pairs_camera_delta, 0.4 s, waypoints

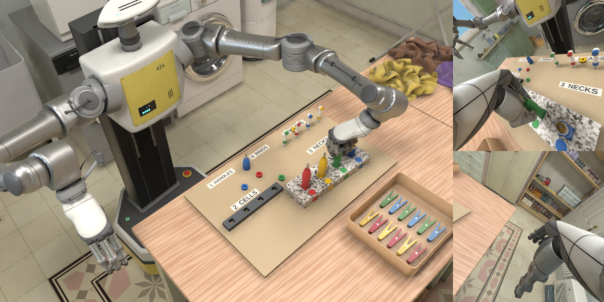R -272 215 953, 6 68 73, 57 58 -58, 104, tips 9 -10 133, 25 112 135, 7 113 135, -11 113 131. L 354 4 1289, 6 68 73, 99 -10 2, 11, tips 15 -31 134, 16 -69 135, 7 -48 68, -11 -46 60. Base. Camera 1076, -6 -68 -73

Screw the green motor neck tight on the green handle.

R: position x=+0 y=-1 z=+0 | L: position x=-1 y=+0 z=+1 rotation rx=-0.3 ry=-5.4 rz=-5.8 grip=+3 thumb thumb_x=+0 thumb_y=+2 thumb_z=+0 index index_x=+0 index_y=-2 index_z=+0 middle middle_x=+0 middle_y=+0 middle_z=+0 ring ring_x=+0 ring_y=+0 ring_z=+0 | base forward=+0 left=+0 turn_left=+0.0
